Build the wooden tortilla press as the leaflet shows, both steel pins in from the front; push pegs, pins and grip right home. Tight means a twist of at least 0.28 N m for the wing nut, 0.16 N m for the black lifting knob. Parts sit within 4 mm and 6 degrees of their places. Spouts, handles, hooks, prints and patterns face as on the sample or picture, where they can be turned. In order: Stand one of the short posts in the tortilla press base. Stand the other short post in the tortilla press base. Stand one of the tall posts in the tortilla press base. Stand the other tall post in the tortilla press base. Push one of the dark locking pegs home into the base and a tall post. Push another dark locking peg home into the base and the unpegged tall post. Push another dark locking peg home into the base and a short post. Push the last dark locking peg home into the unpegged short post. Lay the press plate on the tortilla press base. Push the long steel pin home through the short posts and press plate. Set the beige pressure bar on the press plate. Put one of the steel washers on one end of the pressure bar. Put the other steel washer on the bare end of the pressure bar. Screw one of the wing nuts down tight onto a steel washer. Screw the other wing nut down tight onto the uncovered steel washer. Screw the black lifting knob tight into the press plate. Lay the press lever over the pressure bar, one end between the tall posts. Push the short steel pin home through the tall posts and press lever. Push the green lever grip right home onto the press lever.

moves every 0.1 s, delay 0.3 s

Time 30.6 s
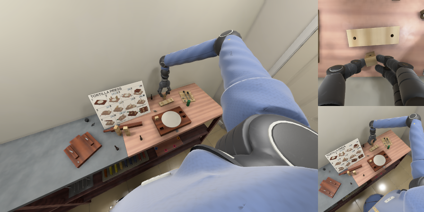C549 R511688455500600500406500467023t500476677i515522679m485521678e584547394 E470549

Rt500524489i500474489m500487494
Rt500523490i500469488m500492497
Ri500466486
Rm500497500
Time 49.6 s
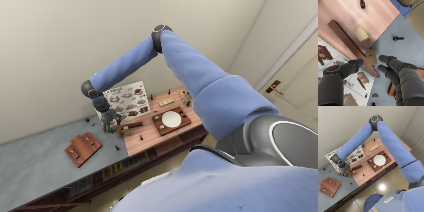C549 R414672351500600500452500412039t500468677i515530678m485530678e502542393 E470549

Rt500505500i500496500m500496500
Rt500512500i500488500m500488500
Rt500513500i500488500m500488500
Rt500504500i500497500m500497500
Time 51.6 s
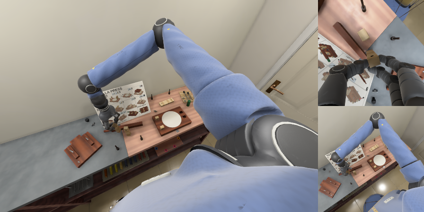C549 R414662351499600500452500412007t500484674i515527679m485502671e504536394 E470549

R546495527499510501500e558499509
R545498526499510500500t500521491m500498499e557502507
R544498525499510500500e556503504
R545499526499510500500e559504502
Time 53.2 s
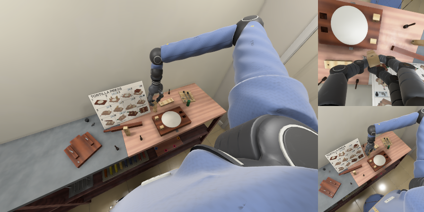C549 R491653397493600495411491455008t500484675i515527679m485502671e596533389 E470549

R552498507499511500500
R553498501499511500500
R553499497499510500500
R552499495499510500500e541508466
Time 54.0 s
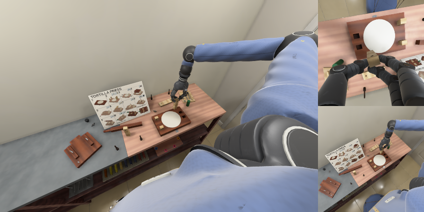C549 R537654405489599494402488486007t500484675i515527679m485501671e637540363 E470549

R504518498500501499500t500520491i500464484m500498499
R500511499
hold
hold
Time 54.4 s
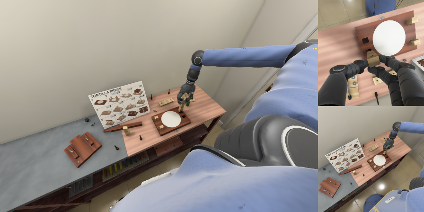C549 R548662404488599493401488494007t500484675i515527679m485501671e645545355 E470549

hold
hold
R499498498
hold
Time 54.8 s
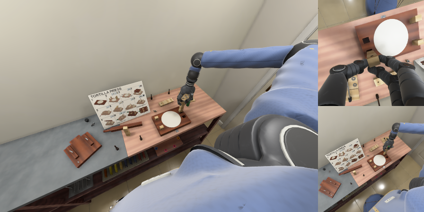C549 R549664403489599493401489494007t500484675i515527679m485501671e645546355 E470549

R498498498
hold
hold
hold
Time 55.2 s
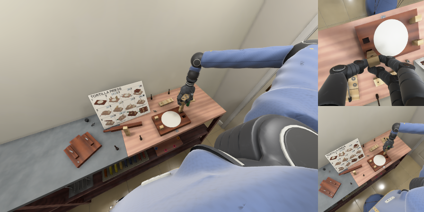C549 R548664403489599493401489494007t500484675i515527679m485501671e645546355 E470549

R500499498499500498500
R500499498499500496500
R499499499
Rt500519492
hold
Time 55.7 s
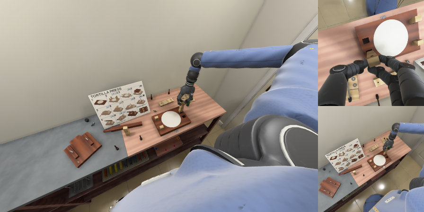C549 R548664403490599492401490494007t500484675i515527679m485501671e644546356 E470549

hold
Rt500522491i500463483m500497499
hold
R500499498
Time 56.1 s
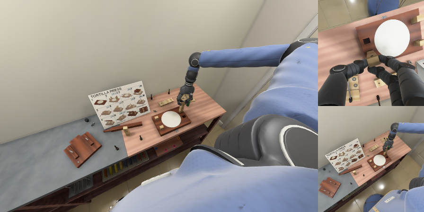C549 R549664403493599492400492494008t500483675i515526678m485501671e643545358 E470549

hold
hold
hold
R499498499500500498500
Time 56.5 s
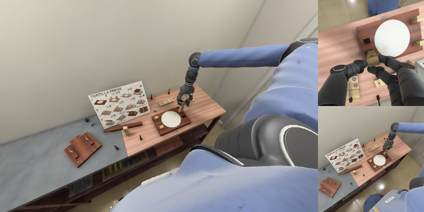C549 R549664403493599492400492494007t500483676i515526678m485501671e643545358 E470549

R498498498501500496500
R496500498502500496500
R497502498501500497500
R499503498
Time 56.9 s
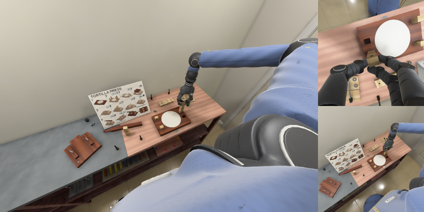C549 R549664403494599492400493494007t500483676i515526678m485500671e642545358 E470549

R500503498
R501503498
R500505498
R500506498
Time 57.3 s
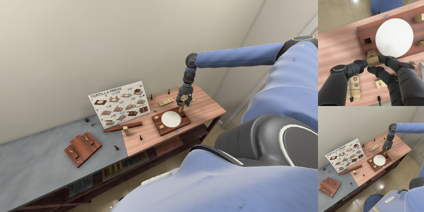C549 R548665403498600493400498494007t500483676i515526678m485500671e640545361 E470549

R500508498e499501501
R500510498e500500501
R500511498t500527485i500470490m500498499
R500510498
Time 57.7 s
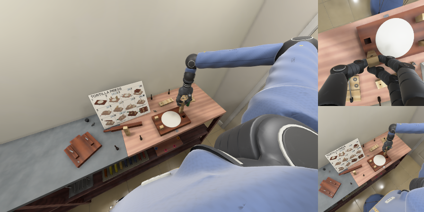C549 R548666403498600493400498494007t500483676i515526678m485500670e639545362 E470549

R501510498
R501509498t500524488i500466488m500497499
R501509498
R500509498
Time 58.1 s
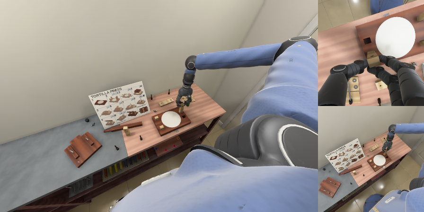C549 R548669403498600493400497494006t500485675i515528679m485500670e639545363 E470549

R500509498
R501510498
R501510498t500522489i500465486
R501510498t500524488i500467488
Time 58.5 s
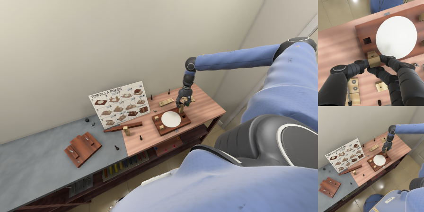C549 R548671403497600493400497494006t500486674i515528679m485500670e638546363 E470549

R501510497
R501509497
hold
hold
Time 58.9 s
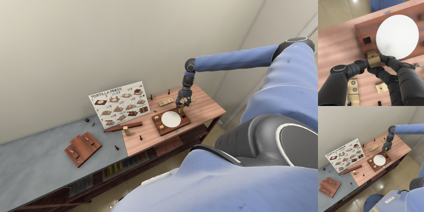C549 R548673404497600493400497494006t500486674i515528679m485500670e638546363 E470549

R500503498
R499499498500500500500t500518491i500474492m500498499
R499499498t500506498i500491498m500499500
Rt500499500i500501500m500501500
R499499498t500498500i500502500m500502500
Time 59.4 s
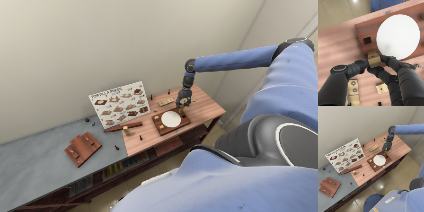C549 R548674404498600493400497494005t500487674i515529679m485500670e638547363 E470549

Rt500497500i500502500m500504500
Rt500496500i500503500m500505501
Rt500484501i500509498m500524505
Rt500483502i500507499m500530507
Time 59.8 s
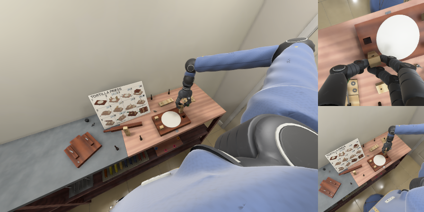C549 R548674403497600492400497494009t500485674i515531680m485501670e638547363 E470549

Ri500502499m500523506
Ri500496500
R500497499m500504501
R500491499i500496499
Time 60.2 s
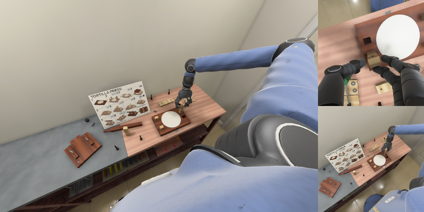C549 R548674403497600493400497494036t500471675i515538679m485521675e638547363 E470549

R499484499
R499483498m500501500
R499485498
R500491498
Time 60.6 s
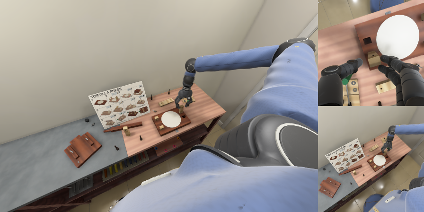C549 R548672403497600493400497494045t500466676i515534678m485532678e638546362 E470549

hold
hold
R490492495500501500500t500502500i500497500m500498500e495495504
R479485489500502499500t500505499i500496499m500495499
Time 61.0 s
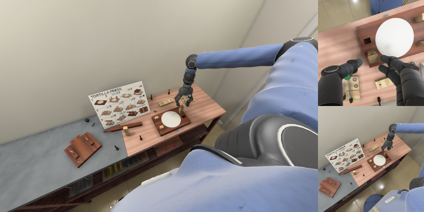C549 R548667403497600493400497494045t500466676i515533678m485533678e640545361 E470549

R467480483500502499500t500502500i500498500m500498500
R458479480501502499500t500507499i500495499m500494499
R454484478501503499500t500499501i500500501m500501501e473489522
R452491477500503500500
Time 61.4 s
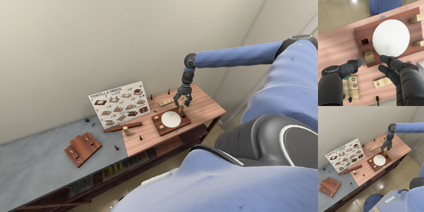C549 R543664401498600493400497495041t500468676i515531678m485531678e637543363 E470549

R451495476500503500500
R451498476501503500500m500501500e460496525
R451498476501503500500e458495524
R451498475500503500500e455497523
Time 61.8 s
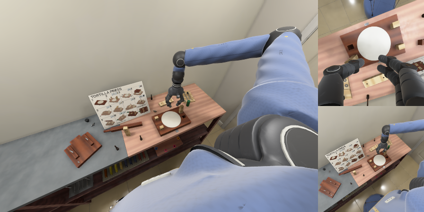C549 R524658392498600494400498499038t500469676i515530678m485529678e624539374 E470549

R451499476500503500500e453498522
R451499476501504500500e451498520
R451499475501504500500e448500518
R451499476501503500500e448501516
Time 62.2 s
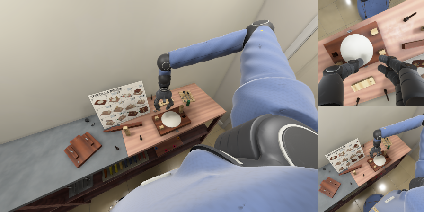C549 R502657382499600495400499504039t500468677i515530678m485530678e603536386 E470549

R450498476501503500500e446500514
R450499475501503500500e444501511
R450499476501503500500e446502509
R451499476501503500500e446503506
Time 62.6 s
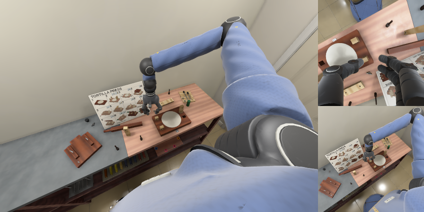C549 R480657372500600497400500510039t500468677i515530678m485530678e578535395 E470549

R451501476501503500500e444504503
R451504476501503500500e443503500
R454506478501503501500e445491496
R459510480501503501500e449492494
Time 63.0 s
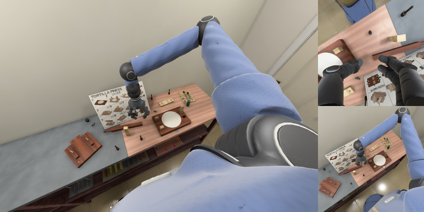C549 R458658362500600498401501515039t500468677i515530678m485530678e551535399 E470549

R471511485e464503495
R484511490
R494506496
R499501499
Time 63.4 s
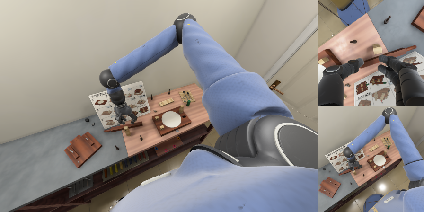C549 R438661353501600499402501519039t500468677i515530678m485530678e525533398 E470549

hold
hold
R500505498500501500500
R500512497500502500500
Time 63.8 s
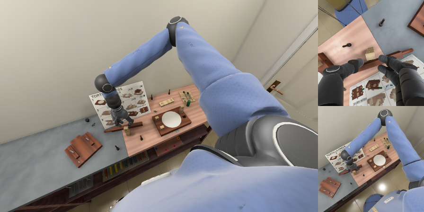C549 R433665351500600499402500520039t500468677i515530678m485530678e520535397 E470549

R501515497500502501500
R501514498
R501513499
R500511498
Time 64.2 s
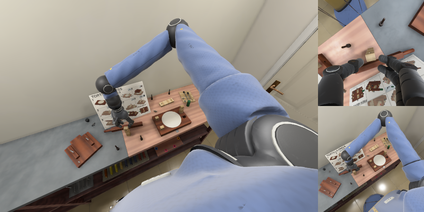C549 R433668351500600499402500521039t500468677i515530678m485530678e520538398 E470549

R500505498501500500500
hold
hold
Rt500504500i500496500m500495500
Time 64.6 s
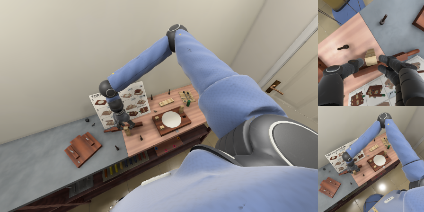C549 R434674350499600499402500522039t500468677i515530678m485530678e520543398 E470549

Rt500512500i500488500m500487500
R499499498t500512500i500488500
Rt500502500i500499500m500498500
Rt500508496i500493497m500495497
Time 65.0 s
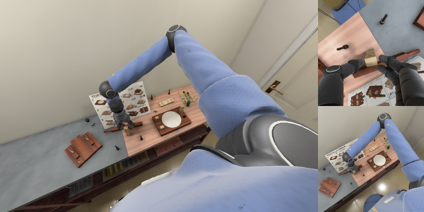C549 R434674351499600500402499522038t500469677i515529678m485529678e520543398 E470549

Rt500519491i500484493m500488494
R500499499t500528486i500476490m500479491
Rt500525488i500475489m500484493
Ri500470488m500490496
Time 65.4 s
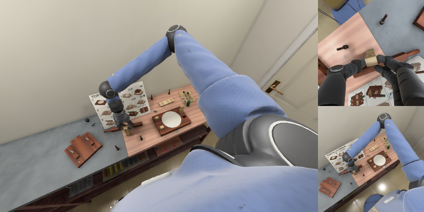C549 R434674350499600500402499522022t500477677i515523678m485520678e519543398 E470549

Rt500521491i500466487m500496500
Rm500498500
Ri500466486
hold
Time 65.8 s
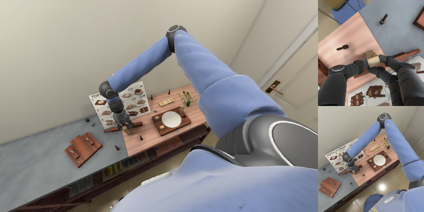C549 R434674350499600500402499522008t500484673i515527679m485502670e519543398 E470549

R500497499
R502488499e504490500
R506479500
R519478505499499500500
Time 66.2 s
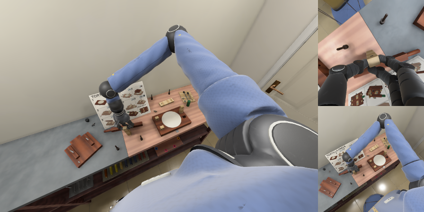C549 R434674350499600500402499522007t500484674i515526679m485501671e519543398 E470549

R534482510499498501500
R544484513499497501500e556490504
R549486514499497501500e560490501
R548487515499497501500e565494499
